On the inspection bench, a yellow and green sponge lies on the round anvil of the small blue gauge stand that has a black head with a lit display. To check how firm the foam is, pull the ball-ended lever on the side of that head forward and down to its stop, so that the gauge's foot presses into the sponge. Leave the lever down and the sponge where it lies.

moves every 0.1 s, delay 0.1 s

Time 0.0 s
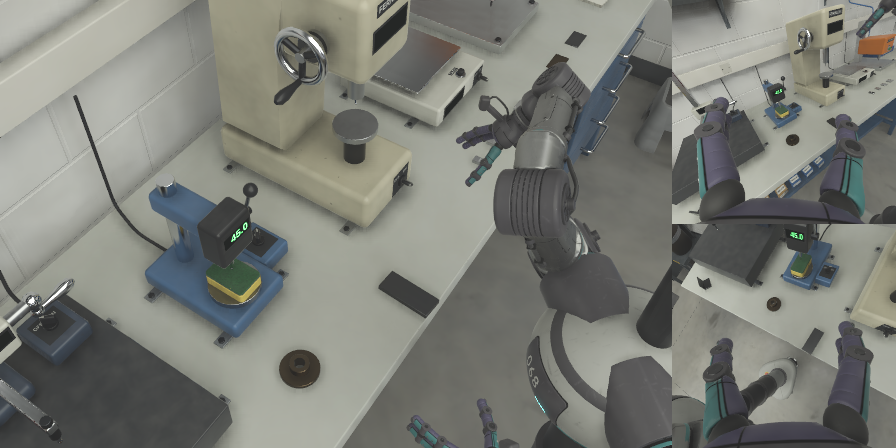C551 R552698445432573493505513599083t500450596i508549597m492549597e561668396 L533698339457507590587531539083t500550596i508451597m492451597e593706266

hold
R494502501502498499500
R485505502504495498500
R474508503507492497500
R465510505510490496500
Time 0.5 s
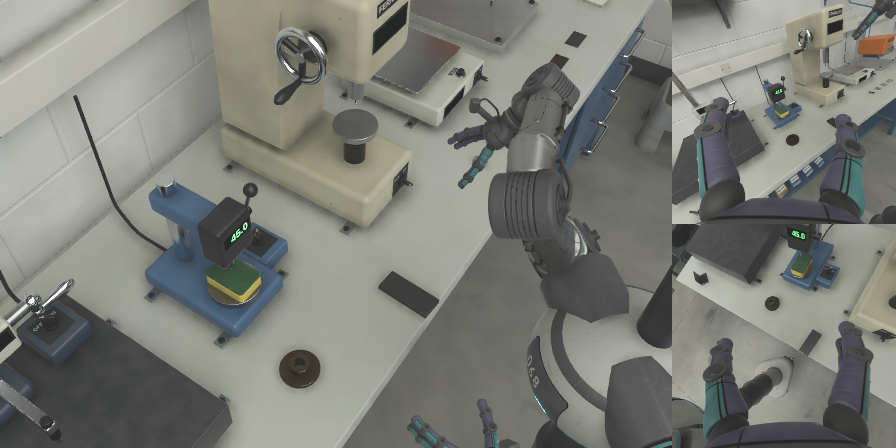C551 R547700445434575493500509600083t500450596i508549597m492549597e559669395 L533698339457507590587531539083t500550596i508451597m492451597e593706266

R459511505512488495500e478516497
R456512505513488495500e477518498
R455513505512488495500e479518500
R455512505512487495500e481517502
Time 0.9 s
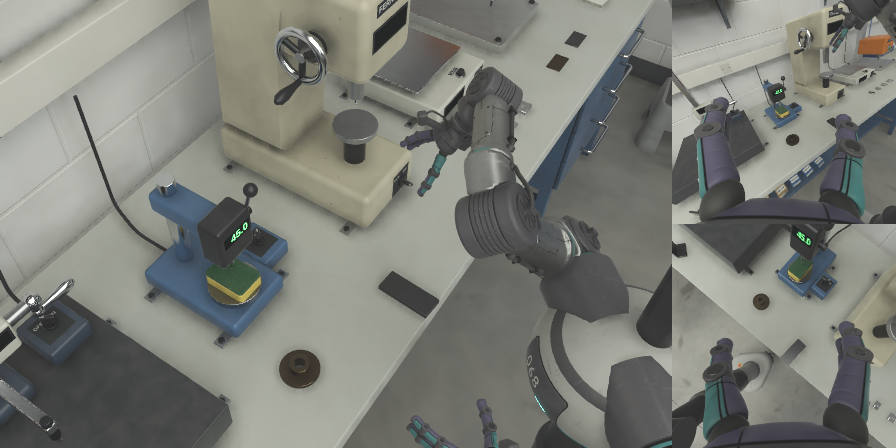C551 R530705448441581496483492598083t500450596i508549597m492549597e551675394 L533698339457507590587531539083t500550596i508451597m492451597e593706266

R455512506512487495500e482517503
R454513506512488495500e482517505
R454513505512488495500e483517507
R455514505512488495500e484517509
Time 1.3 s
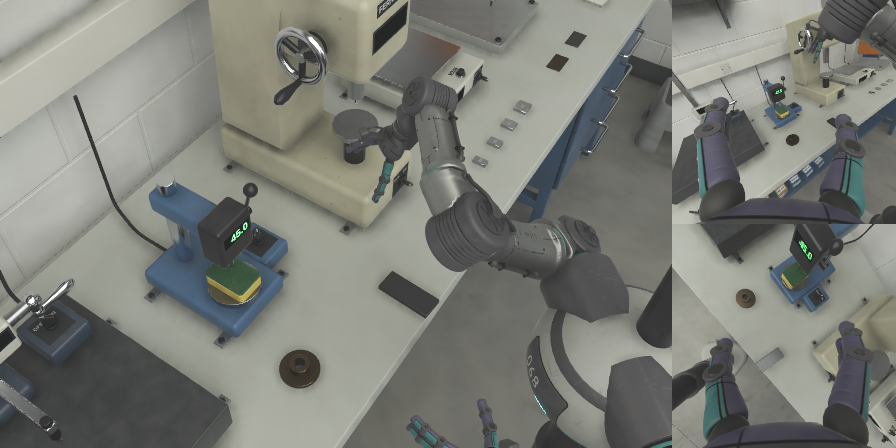C551 R510711450449586500464478591083t500450596i508549597m492549597e543682396 L533698339457507590587531539083t500550596i508451597m492451597e593706266

R456514506512488495500e484517512
R456515507512487495500e485518515
R457516507512487495500e485518518
R458516507512488495500e487518520
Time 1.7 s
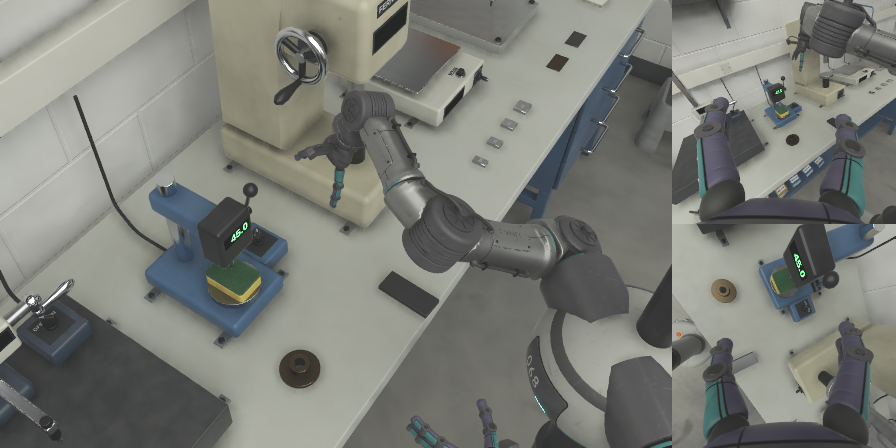C551 R491717453456589507445467577083t500450596i508549597m492549597e536690401 L533698339457507590587531539083t500550596i508451597m492451597e594706266

R462516507512488496500e488517522
R468516507510489496500
R476513506508492497500
R483509505506494498500
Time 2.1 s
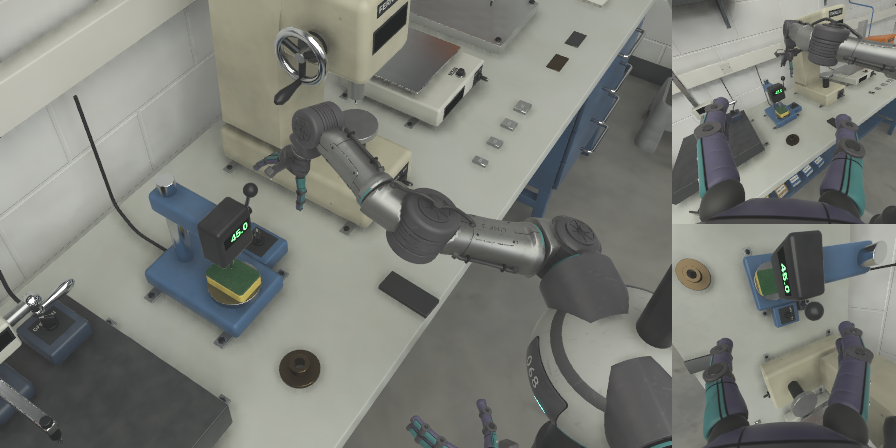C551 R476724457460591514431461561083t500450596i508549597m492549597e531697411 L533698339457507590587531539083t500550596i508451597m492451597e593706266

R490505503504496499500
R496502501
hold
hold
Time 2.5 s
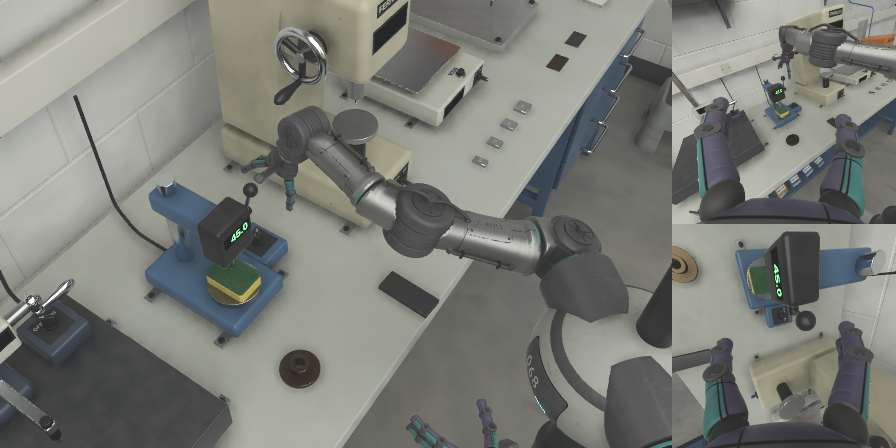C551 R472726458461591517428459556083t500450596i508549597m492549597e530700416 L533698339457507590587531539083t500550596i508451597m492451597e593706266

R496503504
R491507508
R488513511
R488517511
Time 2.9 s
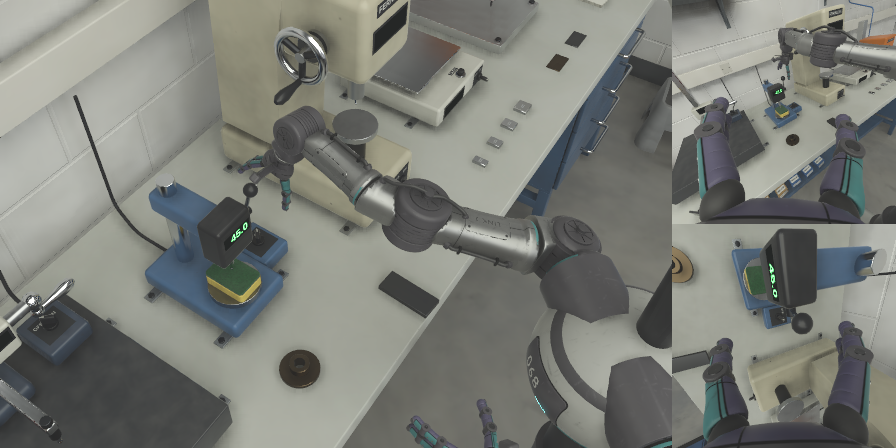C551 R469728460461591516428459556083t500450596i508549597m492549597e530701419 L533698339457507590587531539083t500550596i508451597m492451597e593706266

R491520509
R494521507
R498519502
R502515499
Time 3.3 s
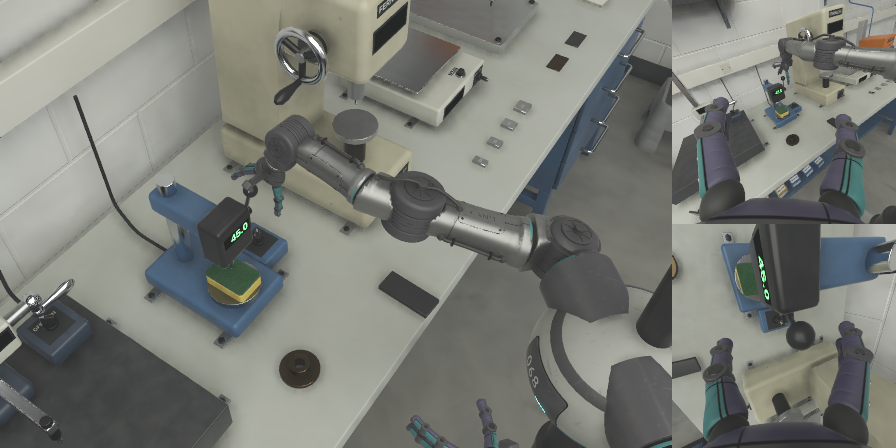C551 R466737464461591516428459556083t500450596i508549597m492549597e530706428 L533698339457507590587531539083t500550596i508451597m492451597e593706266

R507510495
R512506492499500500500
R517506489e498500468
R520508487e500503465
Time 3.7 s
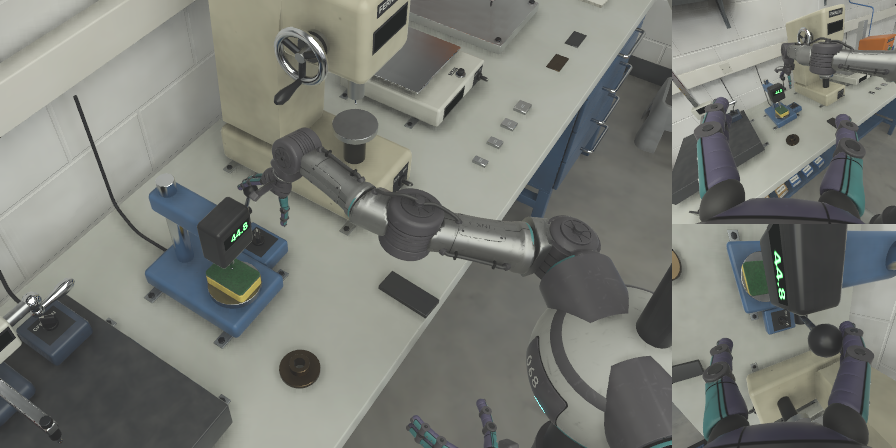C551 R469741461461591516428459556083t500450596i508551596m492552595e528707420 L533698339457507590587531539083t500550596i508451597m492451597e593706266

R523512485m500496502e502502465
R523518485500500499500i500497501m500495502e504503468
R521523487i500496502m500494503e503507475
R517526489i500495502m500492503e503510480
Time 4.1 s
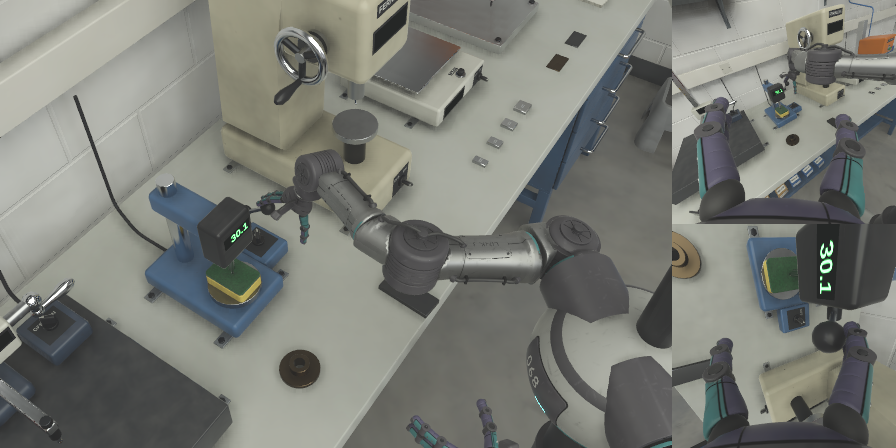C551 R478748455461591516428459556083t500450596i508552595m492554595e529708405 L533698339457507590587531539083t500550596i508451597m492451597e593706266

R513527492500500499500e502512486
R509526495i500494502m500491503
R505522497499500499500m500491504
R503518498i500493503m500489504
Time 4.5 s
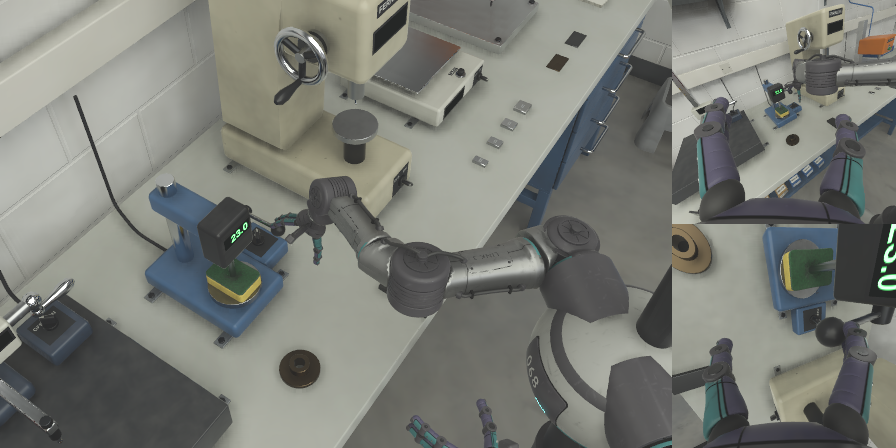C551 R483758452462591516427460556083t500450596i508552595m492554595e530712399 L533698339457507590587531539083t500550596i508451597m492451597e593706266

R501514499m500488505
R500510500i500492503m500487505
R500508501i500489505m500483507
R499507501i500486506m500481508
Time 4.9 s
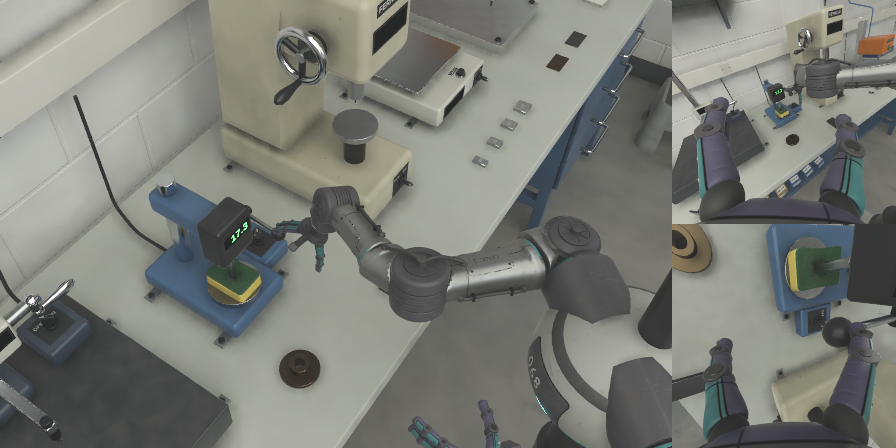C551 R484762451461590517428458555083t500450596i508556593m492558593e530714398 L533698339457507590587531539083t500550596i508451597m492451597e594706266

Ri500484506m500478508
Ri500483507m500476509
R499504501i500481507m500475509
R501493500i500480507m500473509
R503479498i500480507m500472508
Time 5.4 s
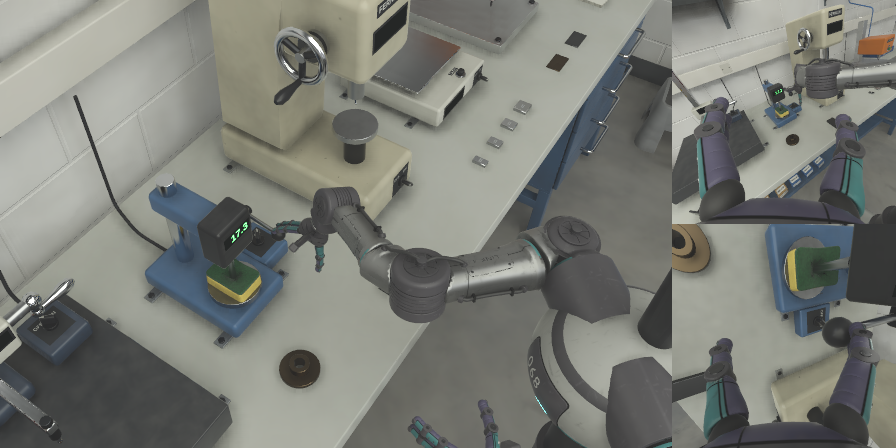C551 R484762451460590517428458555083t500450596i508555594m492557593e530714398 L533698339457507590587531539083t500550596i508451597m492451597e593706266

R510469493i500483505m500475506e505484491
R517463489i500501500m500494501e509482484
R522463485i500510497m500512497e512481480
R523467485i500512496m500517496e515477480
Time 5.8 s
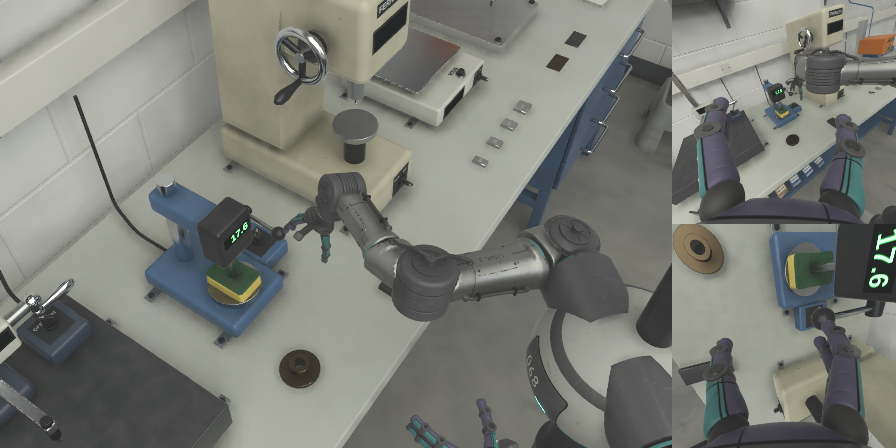C551 R488750448462591515427460556072t500450596i508536601m492531601e532708394 L533698339457507590587531539083t500550596i508451597m492451597e593706266

R519476488500501499500i500509497m500515496e520458489
R514485491500500499500e520455498
R507492494e513474500
hold
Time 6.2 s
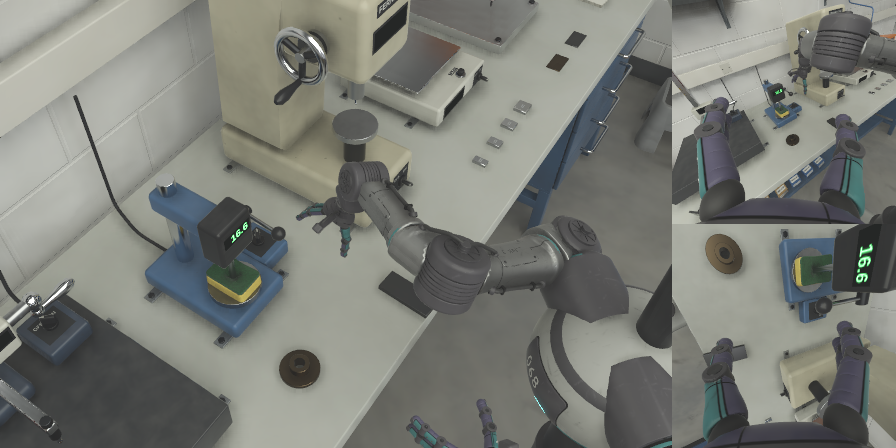C551 R496740443462591515427461556083t500450596i508548597m492547597e539693389 L533698339457507590587531539083t500550596i508451597m492451597e593706266

hold
hold
hold
hold
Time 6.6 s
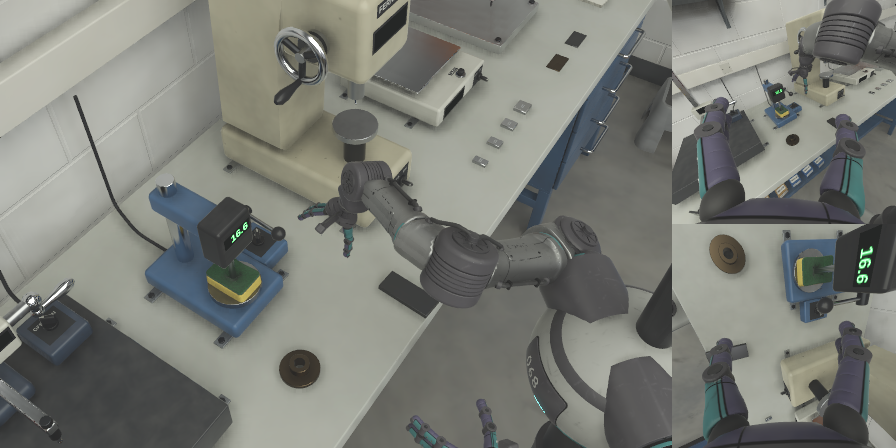C551 R496739442463592515427461556083t500450596i508549597m492549597e541691388 L533698339457507590587531539083t500550596i508451597m492451597e593706266

hold
hold
hold
hold
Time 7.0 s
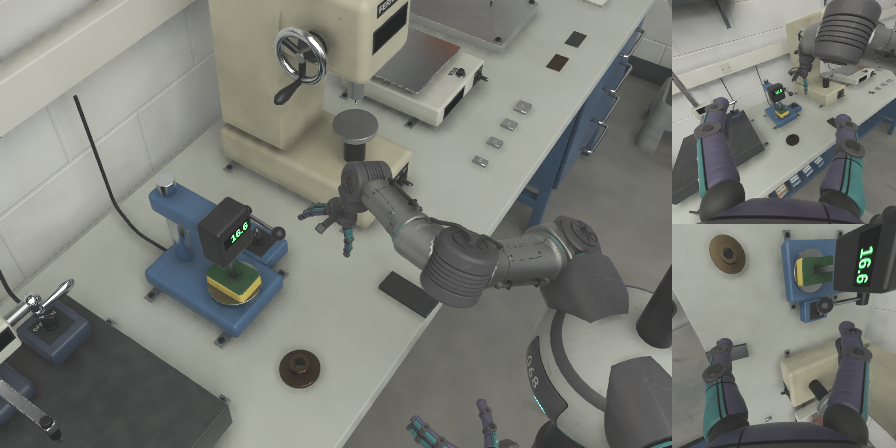C551 R496739442463592515427461556083t500450596i508549597m492549597e541691389 L533698339457507590587531539083t500550596i508451597m492451597e593706266

hold
hold
hold
hold
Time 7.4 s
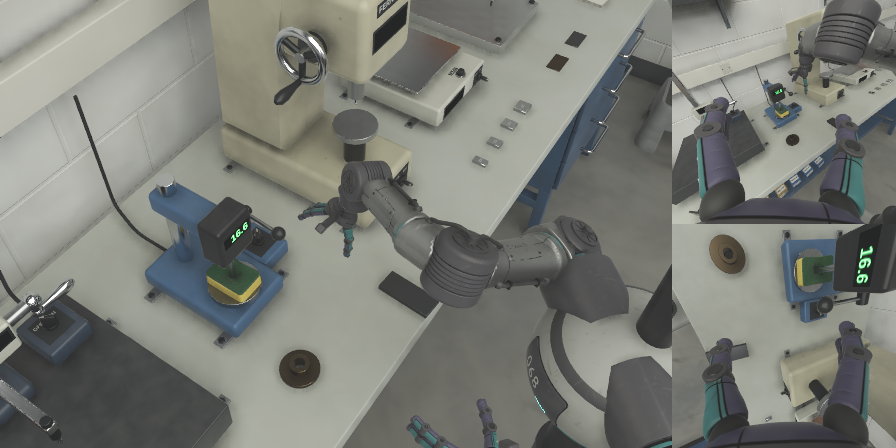C551 R496739442463592515427461556083t500450596i508549597m492549597e541691389 L533698339457507590587531539083t500550596i508451597m492451597e593706266

done
